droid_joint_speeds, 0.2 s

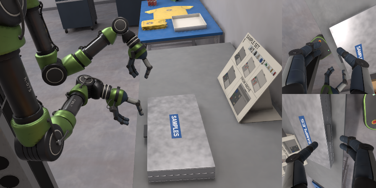R joints -68 -9 100 -68 -84 -94, 364 32 133, 46 -12 -88, -85 23 -47, 57, tips 0 -38 145, 12 36 146, -12 36 146. L joints 8 -6 122 31 -90 134, 452 220 221, 0 0 -100, 71 -70 0, 40, tips 0 29 145, 12 -28 147, -12 -28 146. Torso joints 761. Base. Camera 276 -832 778, 13 84 -53, 97 -23 -12

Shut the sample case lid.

[0.18, 0.03, 0.36, 0.44, -0.11, -0.48, 0.56, 0.000, 0.000, 0.000, 0.000, 0.000, 0.000, 0.000, 0.000, 0.000, 0.00, -0.01, 0.01, 0.00, 0.00, 0.00, 0.68, 0.000, 0.000, 0.000, 0.000, 0.000, 0.000, 0.000, 0.000, 0.000, 0.000, 0.000, 0.000, 0.00]
